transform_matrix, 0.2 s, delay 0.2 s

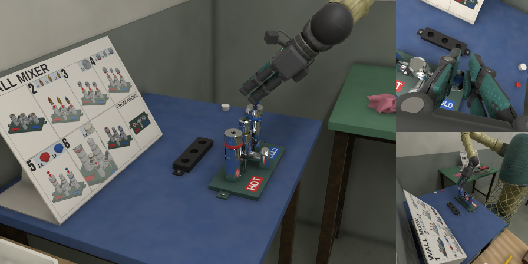R 783 26 1019, 66 22 -72, 32 -95 0, 16. Camera 334 876 1390, 52 -73 -45, -82 -58 -1
matrix: 0.682 0.320 0.657 0.783 0.232 -0.947 0.221 0.026 0.693 0.002 -0.720 1.019; gripper: 0.016

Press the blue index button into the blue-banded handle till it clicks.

matrix: 0.682 0.321 0.657 0.783 0.233 -0.947 0.221 0.026 0.693 0.002 -0.721 1.008; gripper: 0.000
